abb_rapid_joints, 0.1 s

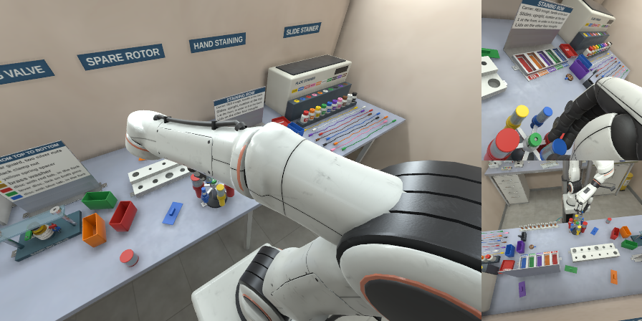R joints -20 -20 128 -66 88 74, 434 -9 223, 1 -1 -100, 38 -92 2, 15, tips 20 46 177, 34 82 178, 9 83 177, -15 61 79, -31 59 72. Torso joints 433. Base. Head -32 45. Camera 10 114 702, 60 -37 -70, -52 -85 0
MoveAbsJ [-19.9,-19.9,127.7,-65.7,88.4,73.6], vmax, fine, tool0;
g_MoveTo 14.7;
Set_thumb [20.4,46.4,176.7];
Set_index [34.1,82.0,178.3];
Set_middle [8.9,82.8,177.2];
Set_ring [-14.6,60.8,79.3];
Set_little [-31.2,59.4,72.1];
Set_torso [432.9];
Set_base [0.0,0.0,0.0];
Set_head [-31.6,44.8];

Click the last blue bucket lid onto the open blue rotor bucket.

MoveAbsJ [-23.8,-16.8,126.3,-65.6,91.6,77.3], vmax, fine, tool0;
g_MoveTo 0.2;
Set_thumb [23.2,66.3,170.7];
Set_index [32.0,71.6,174.8];
Set_middle [8.6,75.1,173.6];
Set_ring [-15.0,61.3,79.0];
Set_little [-30.5,59.3,72.0];
Set_base [0.0,0.2,0.0];
